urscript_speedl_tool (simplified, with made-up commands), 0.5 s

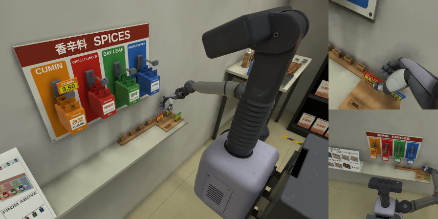R 30 648 908, -31 88 -35, -74 1 67, 26, tips 13 20 105, 18 59 105, 3 59 105, -10 59 102. Base. Camera 1522, 3 58 81, 100 -4 0

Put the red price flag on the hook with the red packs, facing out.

speedl(in_tool([0.000, 0.003, 0.005, 0.00, 0.00, 0.00]), a=5)
rq_move(171)
set_thumb([0.000, 0.000, 0.000])
set_index([0.000, 0.000, 0.000])
set_middle([0.000, 0.000, 0.000])
set_ring([0.000, 0.000, 0.000])
set_base([0.000, 0.000, 0.000])
